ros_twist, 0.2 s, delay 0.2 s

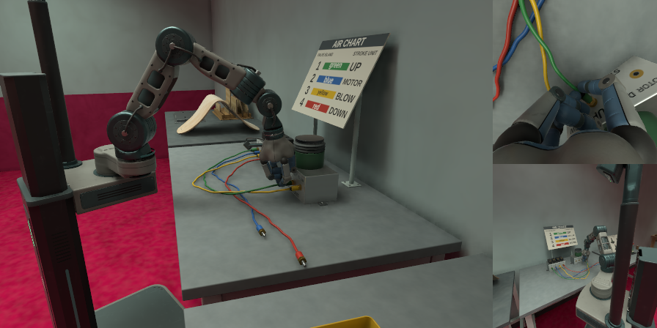R 417 -430 46, 19 -6 -98, 91 -36 20, 0, tips 0 21 129, 20 0 155, 0 -19 97, 2 0 147. Base. Camera -269 -1094 420, 60 74 -31, 77 -63 -1

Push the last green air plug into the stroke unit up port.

twist: {linear: {x: 0.007, y: -0.004, z: 0.001}, angular: {x: 0.00, y: 0.00, z: 0.00}}
gripper: {position: 0.000}
thumb: {thumb_x: 0.000, thumb_y: 0.000, thumb_z: 0.000}
index: {index_x: 0.000, index_y: 0.000, index_z: 0.000}
middle: {middle_x: 0.000, middle_y: 0.000, middle_z: 0.000}
ring: {ring_x: 0.010, ring_y: 0.000, ring_z: -0.005}
cmd_vel: {linear: {x: 0.000, y: 0.000}, angular: {z: 0.00}}
